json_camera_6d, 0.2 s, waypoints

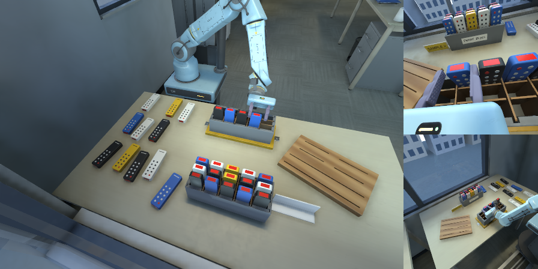R 194 -79 714, -32 84 -43, -94 -24 23, 50. Base. Camera 624, -5 -66 -75
{"arm": {"position": [0.194, -0.079, 0.714], "rotation": [-0.090, -0.480, -0.873, -0.943, -0.242, 0.230], "gripper": 0.050}, "base": [0.000, 0.000, 0.000]}

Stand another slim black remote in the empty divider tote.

{"arm": {"position": [0.194, -0.089, 0.705], "rotation": [-0.090, -0.480, -0.872, -0.943, -0.241, 0.230], "gripper": 0.050}, "base": [0.000, 0.000, 0.000]}
